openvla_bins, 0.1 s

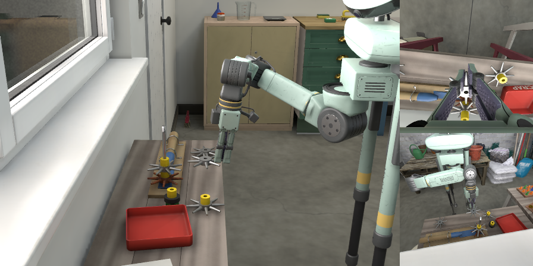R 64 67 1391, -12 93 33, 9 35 -93, 6. Base. Camera 644, 0 -94 -35

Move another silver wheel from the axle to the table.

129 141 133 129 127 127 0 128 128 128
